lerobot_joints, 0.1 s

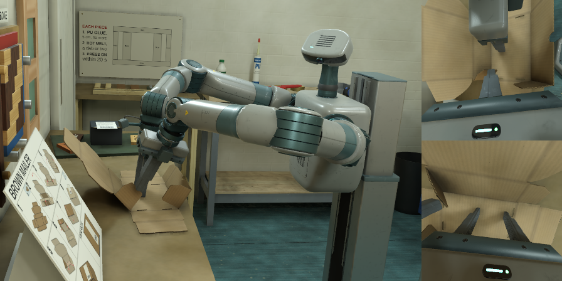R joints 107 0 -105 76 103 -77 67, 650 111 16, 14 2 -99, 12 -99 0, 70. L joints 115 53 -109 111 93 -59 -20, 650 234 69, 39 -28 -88, -91 -24 -33, 0. Torso joints 559. Base. Camera 674 1583 551, -15 -96 -25, -99 14 6
{"right_j1.pos": 106.8, "right_j2.pos": -0.4, "right_j3.pos": -105.0, "right_j4.pos": 76.1, "right_j5.pos": 102.6, "right_j6.pos": -76.6, "right_j7.pos": 66.9, "right_grip.pos": 55, "left_j1.pos": 115.0, "left_j2.pos": 53.0, "left_j3.pos": -109.2, "left_j4.pos": 111.5, "left_j5.pos": 93.1, "left_j6.pos": -58.8, "left_j7.pos": -19.9, "left_grip.pos": 0, "t1.pos": 559.1, "forward.pos": 0.0, "left.pos": 0.0, "turn_left.pos": 0.0}

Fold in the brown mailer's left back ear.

{"right_j1.pos": 106.0, "right_j2.pos": -0.4, "right_j3.pos": -105.6, "right_j4.pos": 76.2, "right_j5.pos": 102.0, "right_j6.pos": -76.0, "right_j7.pos": 66.9, "right_grip.pos": 55, "left_j1.pos": 119.5, "left_j2.pos": 48.1, "left_j3.pos": -109.2, "left_j4.pos": 105.2, "left_j5.pos": 104.6, "left_j6.pos": -73.3, "left_j7.pos": -26.5, "left_grip.pos": 0, "t1.pos": 557.8, "forward.pos": 0.0, "left.pos": -0.1, "turn_left.pos": 0.0}
